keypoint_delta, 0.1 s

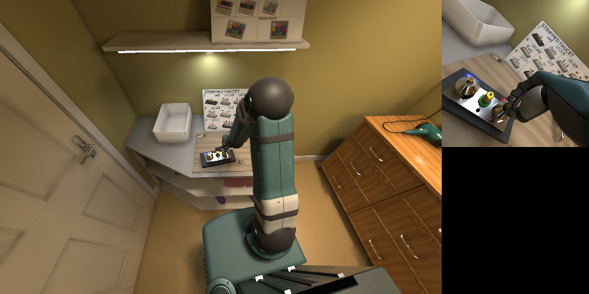R 29 709 552, -4 100 1, -15 -2 99, 12, tips 15 30 125, 24 56 126, 6 59 126. Base. Head -12 52. Camera 821, 0 78 62, 100 0 0

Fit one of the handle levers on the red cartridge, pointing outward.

R499506501500500510504501486t501511497i499495499m500494497
